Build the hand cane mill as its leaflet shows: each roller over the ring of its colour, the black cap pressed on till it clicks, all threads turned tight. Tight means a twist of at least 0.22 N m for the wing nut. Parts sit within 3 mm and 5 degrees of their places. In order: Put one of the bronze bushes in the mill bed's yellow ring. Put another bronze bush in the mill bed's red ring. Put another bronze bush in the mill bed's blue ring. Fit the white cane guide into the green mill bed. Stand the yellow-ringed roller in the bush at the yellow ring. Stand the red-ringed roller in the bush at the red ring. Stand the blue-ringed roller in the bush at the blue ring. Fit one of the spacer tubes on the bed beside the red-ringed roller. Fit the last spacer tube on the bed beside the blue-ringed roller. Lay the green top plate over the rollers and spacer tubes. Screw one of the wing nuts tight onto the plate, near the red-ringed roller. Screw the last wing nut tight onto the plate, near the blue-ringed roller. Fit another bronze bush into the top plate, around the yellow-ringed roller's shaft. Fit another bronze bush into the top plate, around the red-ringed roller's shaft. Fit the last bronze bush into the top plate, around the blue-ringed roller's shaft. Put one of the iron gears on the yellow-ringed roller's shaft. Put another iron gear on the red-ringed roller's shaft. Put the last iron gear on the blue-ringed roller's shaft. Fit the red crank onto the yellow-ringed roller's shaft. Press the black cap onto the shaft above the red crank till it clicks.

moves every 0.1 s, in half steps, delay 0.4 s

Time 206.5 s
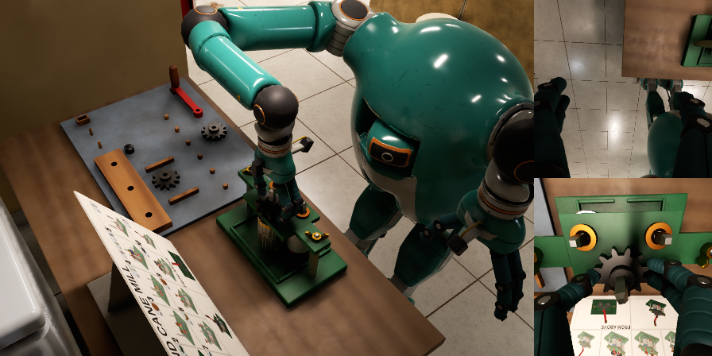C547 R506691414501600501563500422055t500464645i512536646m488537646e469636479 L575656354500600500442500581126t500575645i512426647m488426647e646619345

R498460502t500496500i500504500m500504500
R493436507500492500500t500494500i500505500m500505500
R483422514500482500500m500503500
R455428535500476502500t500497500
R429448557500470502500t500499500
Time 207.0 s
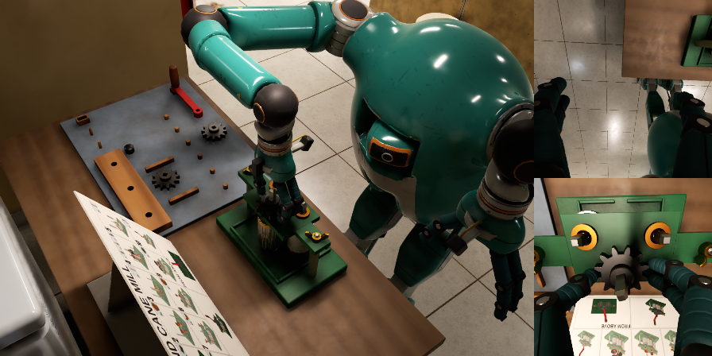C547 R506688414501600501563500422061t500461645i512539647m488539647e470634479 L575656354500600500442500581126t500575645i512426647m488426647e646619345

R417486571500468500500e479502591
R413522573500466500500e480518598
R415552571500466500500
R418564566500468502500
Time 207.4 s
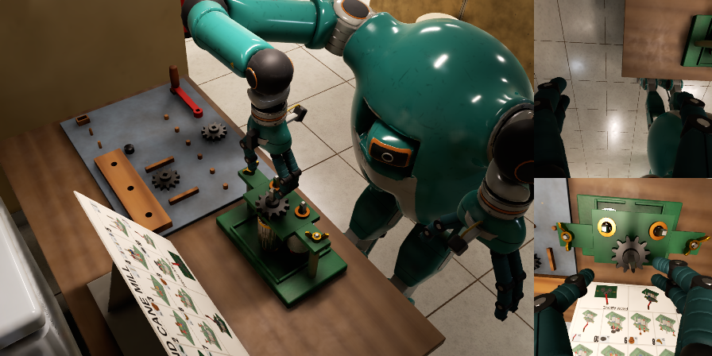C547 R501674418500600501571500430069t500456645i512543647m488543647e469629484 L575656354500600500442500581126t500575645i512426647m488426647e646619345

R424574564502468502500
R425578560500466502500
R425578558500466502500
R423578558500468502500e510520561
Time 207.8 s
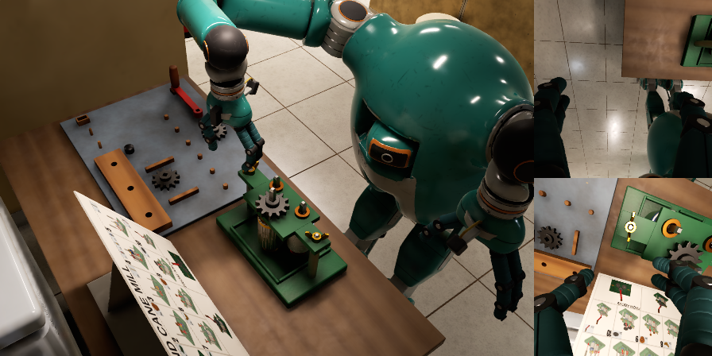C547 R480679435501600500588499453069t500456645i512543647m488542647e465635509 L575656354500600500442500581126t500575645i512426647m488426647e645620345

R421576556500468500500
R423570554500468500500
R432564549500472500500
R442550540498476502500
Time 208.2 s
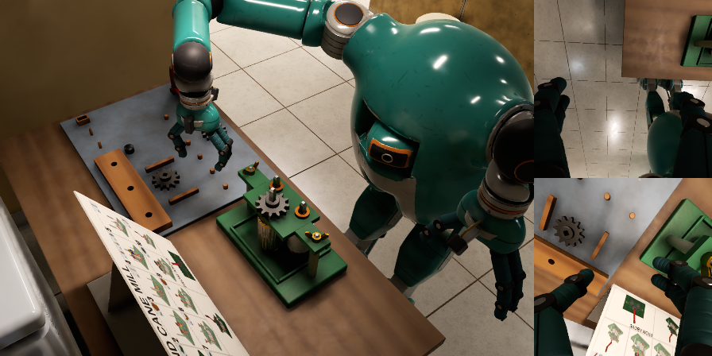C547 R466694447500600500596500473069t500456645i512543647m488543647e465641521 L575656354500600500442500581126t500575645i512426647m488426647e645620345

R455536529500482502500
R470526519500488502500
R485514510
hold
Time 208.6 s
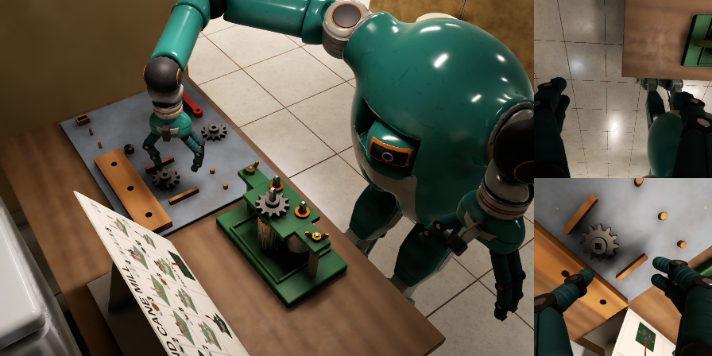C547 R448711460501600500600499498069t500456645i512543647m488542647e467646532 L575656354500600500442500581126t500575645i512426647m488426647e646619345

hold
hold
R500512498500498500500
R500526498502498498500
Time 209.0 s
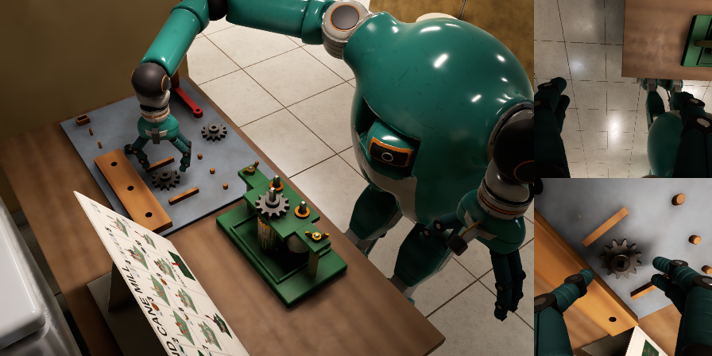C547 R442716464500600500600500506069t500456645i512543647m488542647e468648533 L575656354500600500442500581126t500575645i512426647m488426647e646619345

R500538498
R500542500
R500536500
R502526500
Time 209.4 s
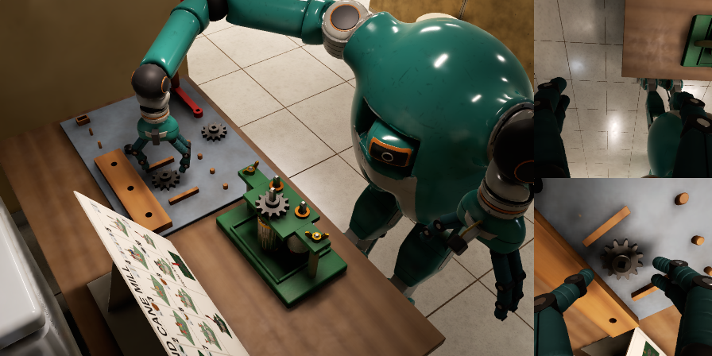C547 R442718463501600500600499506069t500456645i512543647m488542647e467649532 L575656354500600500442500581126t500575645i512426647m488426647e646619345

R500512500
R500504500
hold
hold
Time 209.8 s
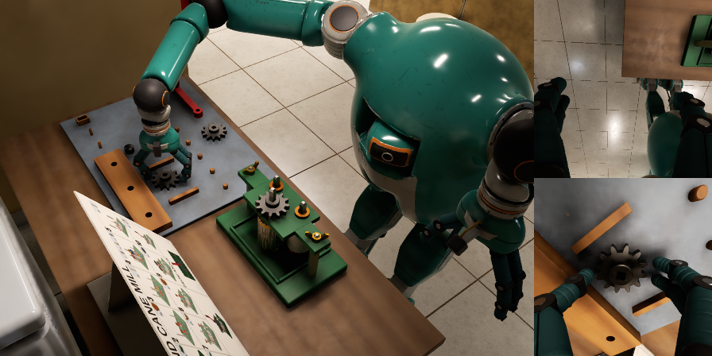C547 R442726463501600501600499506069t500456645i512543647m488542647e467653532 L575656354500600500442500581126t500575645i512426647m488426647e646619345

Rt500504500i500496500m500496500
Rt500505500i500495500m500495500
Rt500505500i500495500m500495500
Rt500505500i500495500m500495500
Rt500500501i500495500m500495500
Rt500499500i500495500m500495500
Rt500504500i500498500m500498500
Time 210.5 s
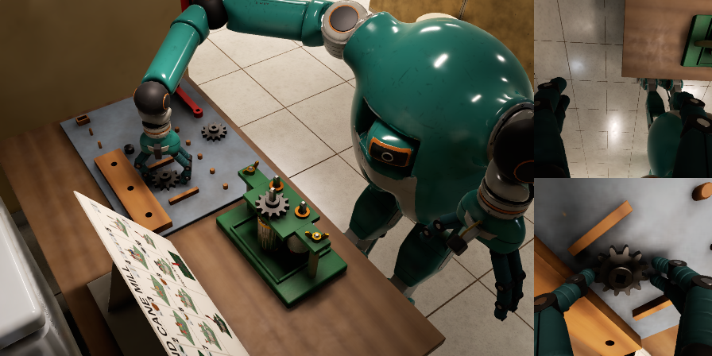C547 R442727463501600501600499506064t500459645i512540647m488540647e467653532 L575656354500600500442500581126t500575645i512426647m488426647e646619345

Rt500513498i500493499m500493499
Rt500521496i500488498m500488498
Rt500522495i500486497m500485497
R500496500t500522495i500483497m500483497
R500476500
R502448498
R513422491500492502500e500462502
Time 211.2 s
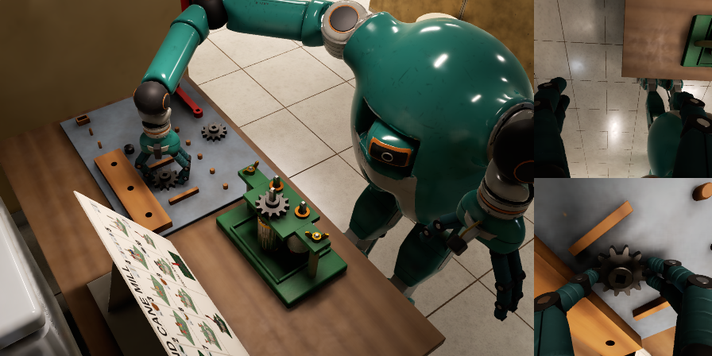C547 R442727463501600501600499506055t500463645i512536647m488536647e467653532 L575656354500600500442500581126t500575645i512426647m488426647e646619345

R528408477500482500500e500460496
R552406459500476500500e496464480
R575410440500474500500
R588420435500472500500
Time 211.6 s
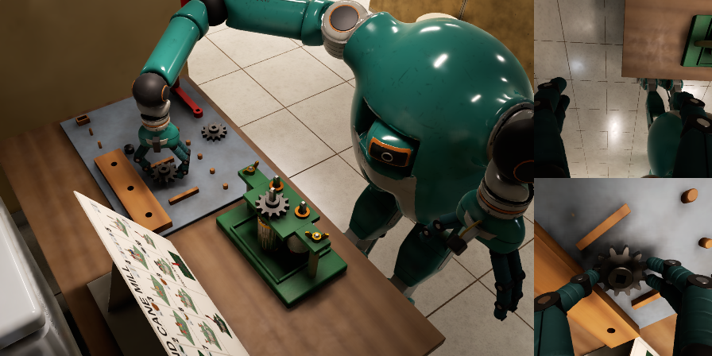C547 R443717462500600501600500509055t500463645i512535647m488535647e467648532 L575656354500600500442500581126t500575645i512426647m488426647e645619345

R592424435500472500500
R596428434500472500500
R600430436500470498500
R602432438500470498500e498470418
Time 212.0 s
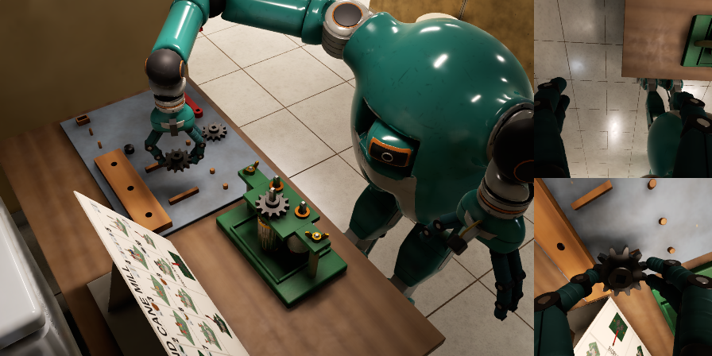C547 R458697451500600500596500528055t500463645i512535647m488535647e466642525 L575656354500600500442500581126t500575645i512426647m488426647e646619345

R605436439500472500500e504466413
R608444437500472500500e511468404
R610452435500472500500e518470398
R612470435500472498500e526480393
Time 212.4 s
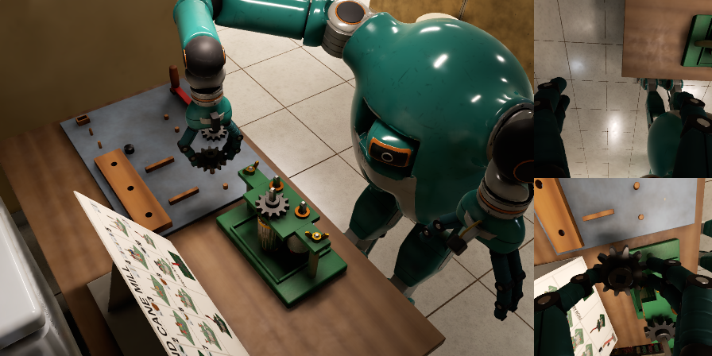C547 R480682437500600500588500548055t500463645i512535647m488535647e464637509 L575656354500600500442500581126t500575645i512426647m488426647e645619345

R610492435500472498500e532488396
R593514443498476500500
R572540457500480500500
R544548474500484498500
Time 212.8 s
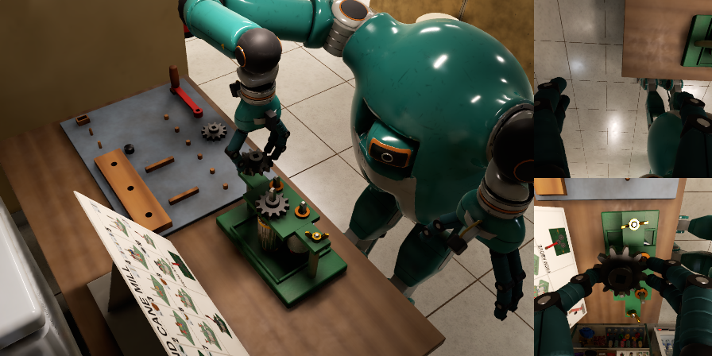C547 R501673424499600500577500564055t500463645i512535647m488535647e467631492 L575656354500600500442500581126t500575645i512426647m488426647e645619345

R517542486498488498500
R504524496
hold
R500500502
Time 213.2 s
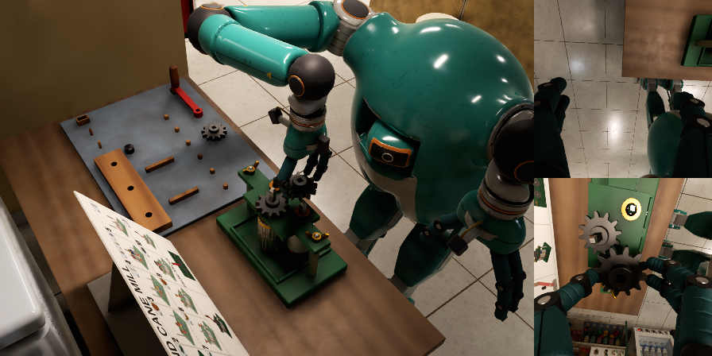C547 R520679413499600501564500577055t500463645i512535647m488535647e474633470 L575656354500600500442500581126t500575645i512426647m488426647e645619345

hold
hold
R500502500502500500500
R502504500
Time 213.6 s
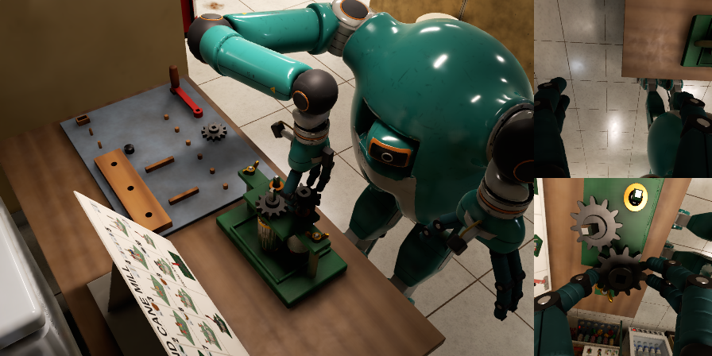C547 R521682412500600500562500579055t500463645i512535647m488535647e474635470 L575656354500600500442500581126t500575645i512426647m488426647e645619345

R502508498502498500500
R500508500
R500508500
R500508500
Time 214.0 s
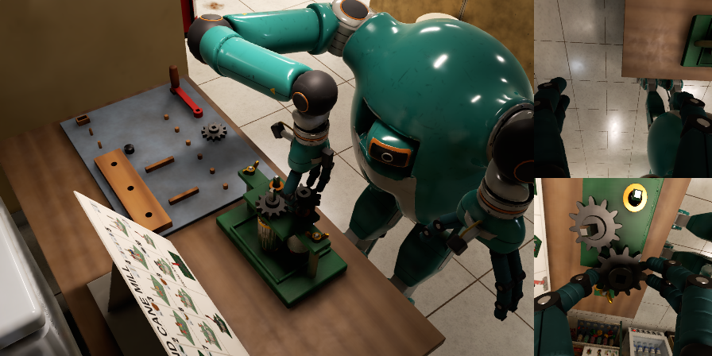C547 R521683412500600501562499579055t500463645i512535647m488535647e474635470 L575656354500600500442500581126t500575645i512426647m488426647e645619345

R500510500
R500510500500502500500
R500510500
R500508500
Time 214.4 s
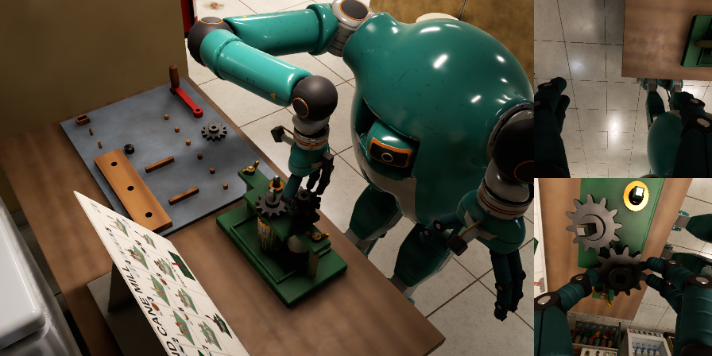C547 R521685412500600501561499579055t500463645i512535647m488535647e474637469 L575656354500600500442500581126t500575645i512426647m488426647e645619345

R500508500
R500510500
R500510500
R500508500
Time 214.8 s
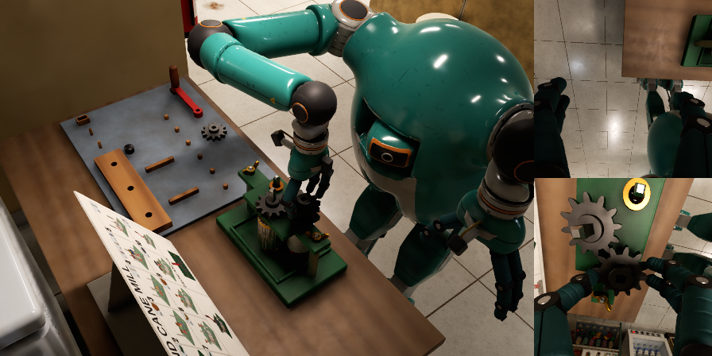C547 R521688412500600501562499579055t500463645i512535647m488535647e474638469 L575656354500600500442500581126t500575645i512426647m488426647e645619345

R500508500
R500508500
hold
R500502500
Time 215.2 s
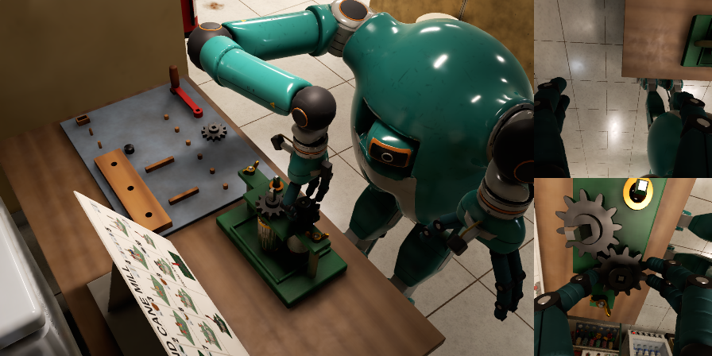C547 R521690412500600501562499579055t500463645i512535647m488535647e473640469 L575656354500600500442500581126t500575645i512426647m488426647e645619345

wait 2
Rt500511498i500492499m500491499
R500500500t500501500i500499500m500499500
Rt500499500i500501500m500501500
R500496500t500498500i500503500m500503500
R500480502t500497500i500504500m500504500
R500458502500504500500t500494500i500507500m500507500
R499438506500516500500t500495500i500505500m500505500e505456506
R494426517500530500500t500497500e502444518
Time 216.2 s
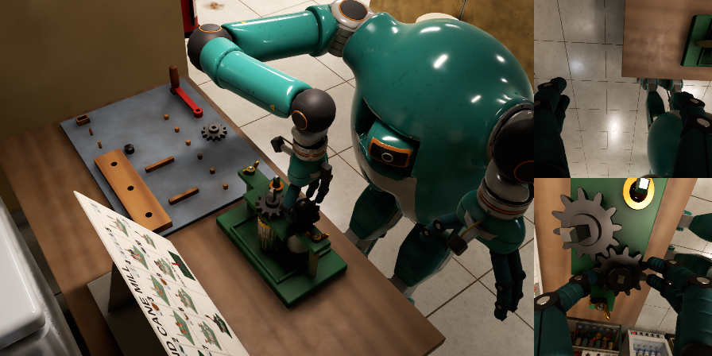C547 R521691412500600501562499579058t500461645i512536647m488536647e473640469 L575656354500600500442500581126t500575645i512426647m488426647e645619345

R478430542500548500500
R462446568500560500500
R452474585500566500500
R447500590500568500500
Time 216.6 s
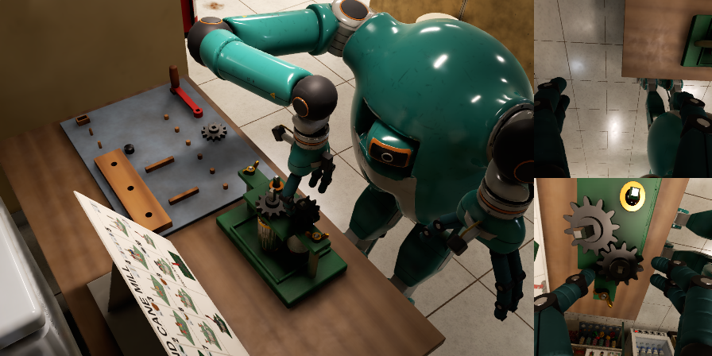C547 R520681413500600501568499573069t500456646i512542647m488542647e474632471 L575656354500600500442500581126t500575645i512426647m488426647e645619345

R442520588500568500500
R442534586502566500500e485506618
R444542584502566500500
R446546580500566500500
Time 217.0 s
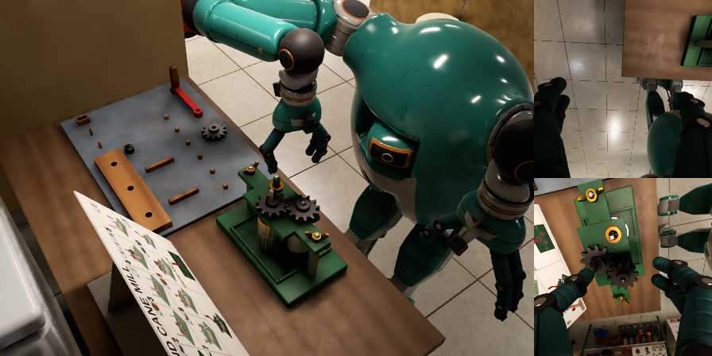C547 R513671426500600500591500541070t500456645i512543647m488543647e469627485 L575656354500600500442500581126t500575645i512426647m488426647e645619345

R445552578500568500500
R445554578500568500500
R447556578500566500500
R449556577502566500500
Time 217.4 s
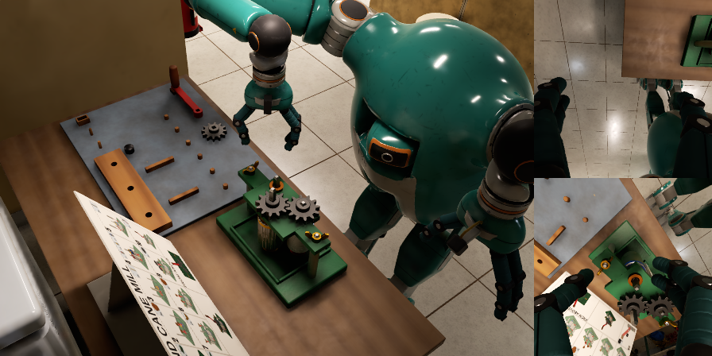C547 R500679448500600500599500485070t500456645i512543647m488543647e466630517 L575656354500600500442500581126t500575645i512426647m488426647e645619345

R450556579502566500500
R452556579500566502500
R454554581500566502500
R454552585500568500500
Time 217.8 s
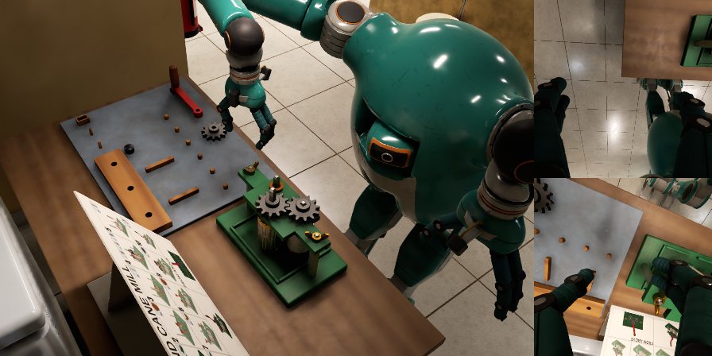C547 R488691465501600500578499438070t500456645i512543647m488543647e473633541 L575656354500600500442500581126t500575645i512426647m488426647e645619345

R456550587500566500500
R462544584500562502500
R467536578500556502500
R474528567500548500500
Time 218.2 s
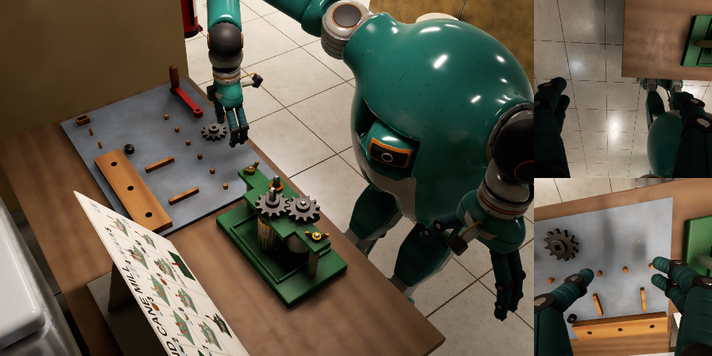C547 R478703483500600500538500407070t500456645i512543647m488543647e484631558 L575656354500600500442500581126t500575645i512426647m488426647e645619345

R481520550500536500500
R487514535500526502500
R494508521
R499502506500504500500
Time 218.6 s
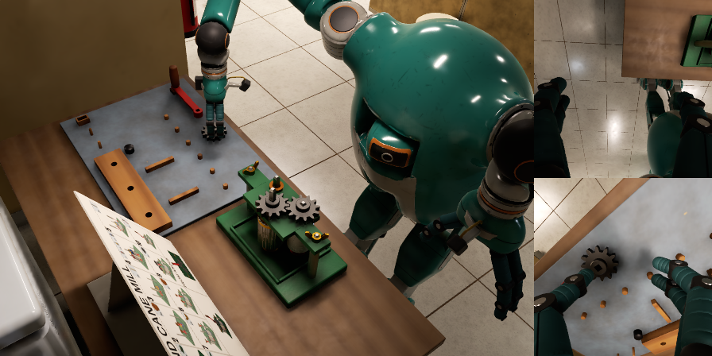C547 R470712501500600500493500400070t500456645i512543647m488543647e495626566 L575656354500600500442500581126t500575645i512426647m488426647e645619345

hold
hold
R500512498500498498500
R500528496502496498500
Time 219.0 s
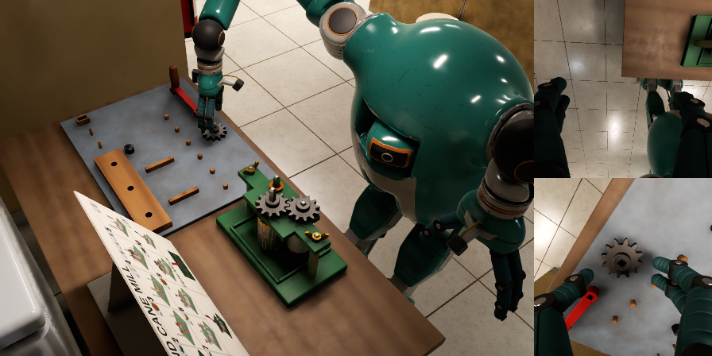C547 R467715507500600500477500403070t500456645i512543647m488543647e498624568 L575656354500600500442500581126t500575645i512426647m488426647e645619345

R500540498
R500542500500500500500
R500536500
R500526498
